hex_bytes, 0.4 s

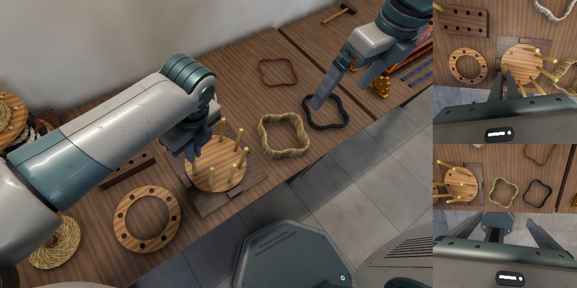R 299 400 341, 0 100 0, 89 0 45, 128. L -31 536 242, 0 100 -1, 69 1 72, 11. Base. Camera 701, 5 89 45, 100 -5 0

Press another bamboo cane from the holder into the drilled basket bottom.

8008008008008008000007FE80A8FB800800800FFF800800800
